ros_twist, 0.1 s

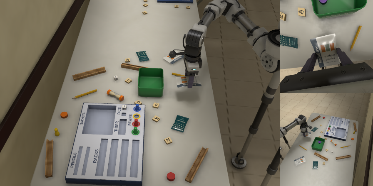R 611 30 101, 0 0 -100, 9 -100 0, 66. Base. Camera 797 1136 1056, 2 -73 -69, -100 -4 1

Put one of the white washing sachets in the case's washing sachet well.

twist: {linear: {x: 0.000, y: 0.000, z: 0.000}, angular: {x: 0.00, y: 0.00, z: 0.00}}
gripper: {position: 0.066}
cmd_vel: {linear: {x: 0.013, y: 0.017}, angular: {z: 0.00}}
